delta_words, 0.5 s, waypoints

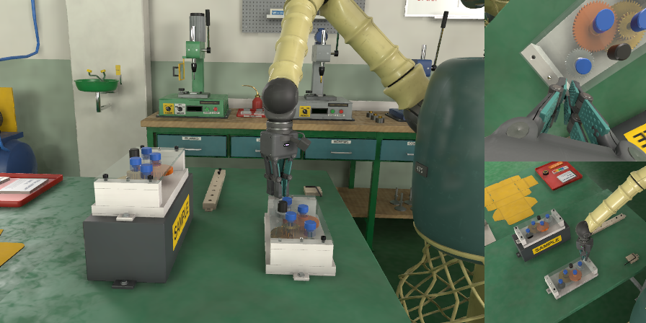R 94 329 1018, 1 100 -1, -83 1 -56, 8. Base. Camera 1271, 0 25 97, 100 -2 0

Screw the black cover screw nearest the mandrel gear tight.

R left 3 up 2 near 1 cw 15 open 15 B500500500
